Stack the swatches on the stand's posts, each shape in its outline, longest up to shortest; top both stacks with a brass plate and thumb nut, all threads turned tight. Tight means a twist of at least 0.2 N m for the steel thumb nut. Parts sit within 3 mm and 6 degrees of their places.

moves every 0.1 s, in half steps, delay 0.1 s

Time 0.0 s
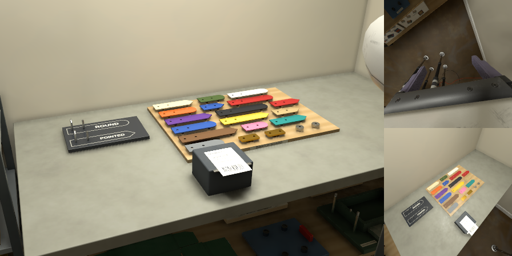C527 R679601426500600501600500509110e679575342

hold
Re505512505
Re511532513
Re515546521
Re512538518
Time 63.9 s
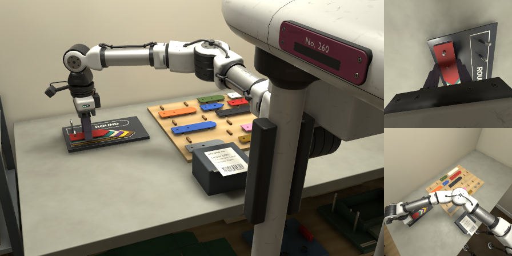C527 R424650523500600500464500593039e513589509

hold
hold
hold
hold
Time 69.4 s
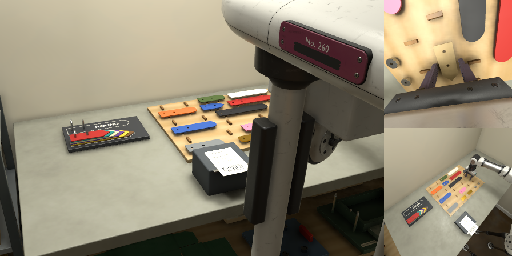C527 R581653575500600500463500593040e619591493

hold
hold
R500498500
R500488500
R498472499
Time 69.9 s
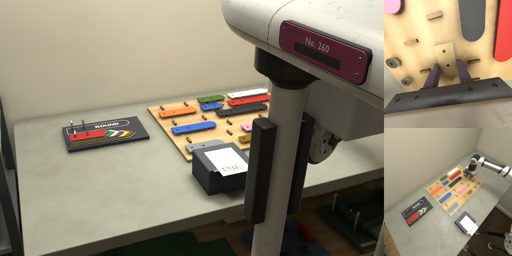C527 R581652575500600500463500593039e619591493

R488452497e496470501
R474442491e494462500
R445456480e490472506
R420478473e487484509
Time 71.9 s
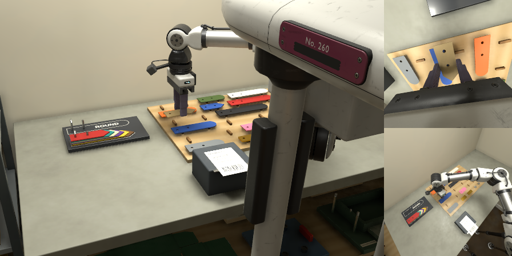C527 R486641544500600500463500593039e572581517

R392500463
R392500463
R391500465e402504502
R391500465e400498495
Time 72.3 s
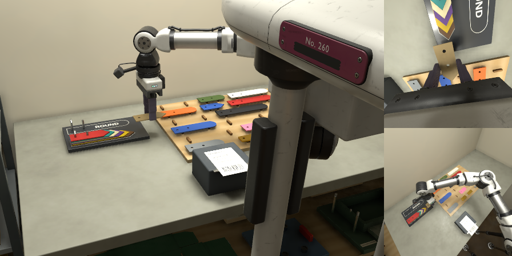C527 R463641536500600499463501593039e552582518

R392500463
R392500463
R391500465502502501500e392508476
R397500467e398502469
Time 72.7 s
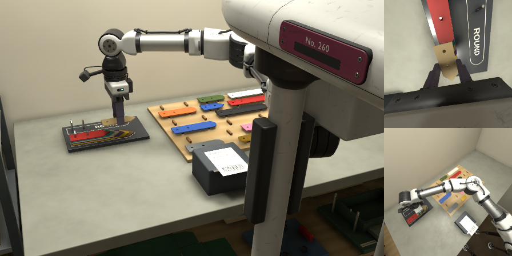C527 R440641529500600499464501593039e530583515

R411502471
R429504478
R454506485
R473508492
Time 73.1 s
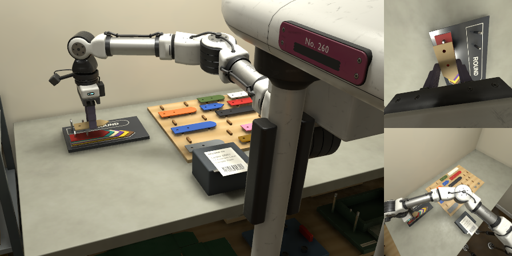C527 R425642523500600500464500593039e514585509

R488506497
hold
hold
hold
R500502500
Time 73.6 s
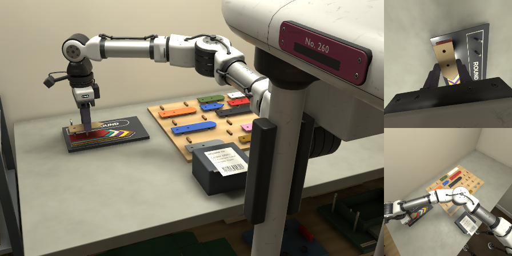C527 R424643523500600500464500593039e513585508

R498506501
R498510501
R498510499
R500510500
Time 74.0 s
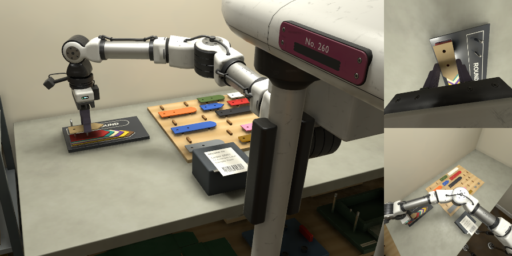C527 R423644523500600500464500593039e513586508

R500510500
R500512500
R500512500
R500510500
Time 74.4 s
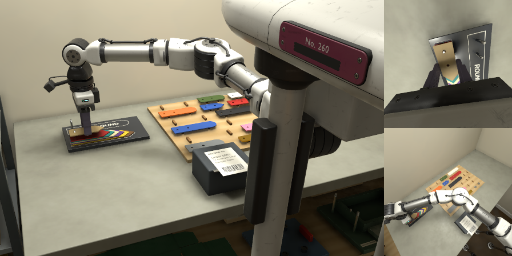C527 R423647523500600500464500593039e513588509

R500510500
R500510500
R500512500e498496499
R500508500500500500511e498496499
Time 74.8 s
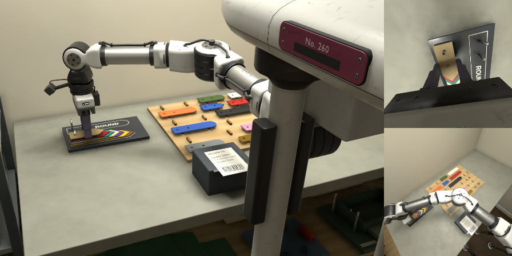C527 R423649523500600500464500593039e513588509

hold
hold
hold
R500500500
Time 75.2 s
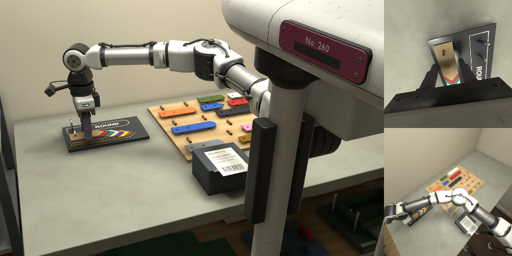C527 R423649523500600500464500593050e513588509

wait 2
R500488500
R503472503
R521460512
R543460525
R567474542e563482526
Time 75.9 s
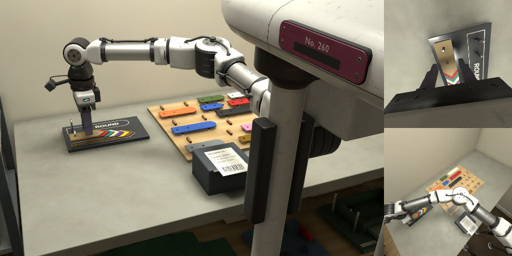C527 R426644525500600500464500593050e517585510

R586490555e579488530
R597500561e589492529
R599500561e589494525
R599500561e588494519
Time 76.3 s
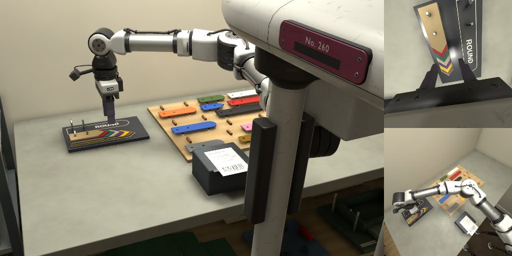C527 R444641536500600500464499593050e535583516

R599500561e583498515
R599500561e580500510
R597500561e577500505
R597500562e572498502
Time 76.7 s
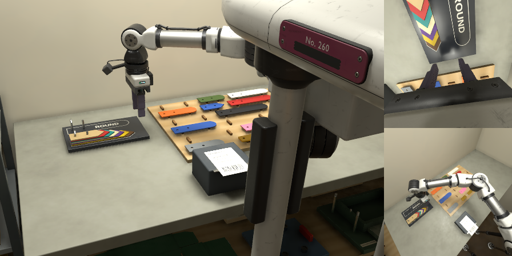C527 R465641549500600500464499593050e552583518

R599500561e571500499
R599500561e565502497
R599500561e562502494
R597500562e556502493
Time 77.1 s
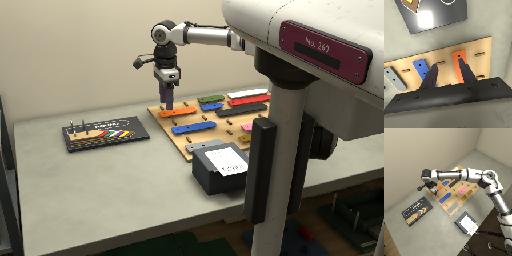C527 R485641561500600500464500593050e566583518

R599500561e554506492
R599500561e545508494
R597502561500498500500e539508494
R590506556e533504493
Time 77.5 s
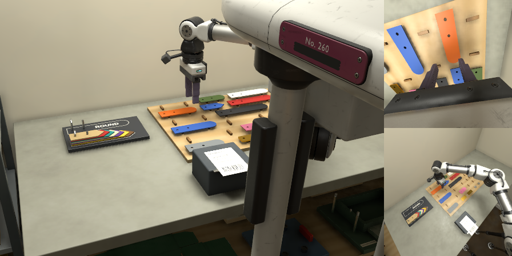C527 R506641574500600500464500593050e576584516

R582512550
R555518534
R530522519
R509516507
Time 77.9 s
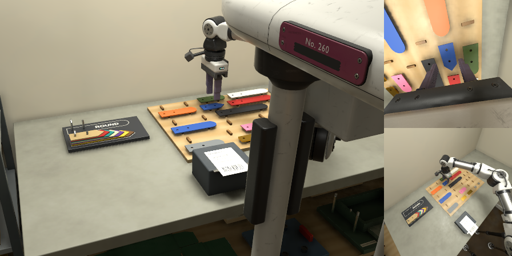C527 R520644583500600500463500593050e580587515

R503506503
hold
hold
R498512499
